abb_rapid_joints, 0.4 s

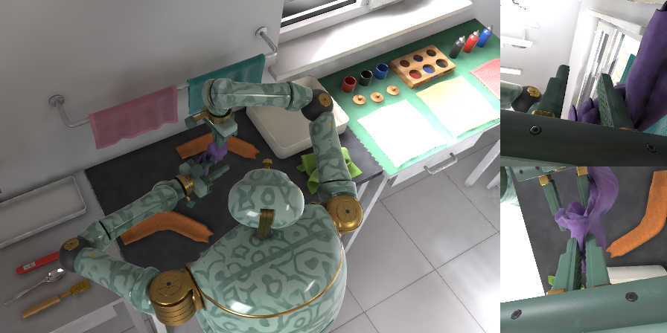R joints 123 22 -81 94 159 -131 24, 468 -69 306, 0 0 -100, 98 18 0, 7. L joints 84 38 -90 118 110 0 142, 455 -72 204, 17 -98 -5, 99 17 -1, 32. Torso joints 243. Base. Camera -289 329 1451, 46 -32 -83, -49 -87 6
T_ROB_R: MoveAbsJ [122.9,21.8,-81.3,93.7,158.8,-131.4,23.6], vmax, fine, tool0;
T_ROB_R: g_MoveTo 7.0;
T_ROB_L: MoveAbsJ [84.0,38.1,-90.1,118.1,110.1,0.3,142.4], vmax, fine, tool0;
T_ROB_L: g_MoveTo 32.1;
Set_torso [243.1];
Set_base [0.0,0.0,0.0];

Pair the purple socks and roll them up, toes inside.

T_ROB_R: MoveAbsJ [122.3,21.9,-81.4,93.5,158.1,-131.2,23.5], vmax, fine, tool0;
T_ROB_R: g_MoveTo 7.2;
T_ROB_L: MoveAbsJ [84.5,38.1,-90.6,118.3,110.2,0.7,142.4], vmax, fine, tool0;
T_ROB_L: g_MoveTo 47.1;
Set_base [0.0,0.1,0.0];
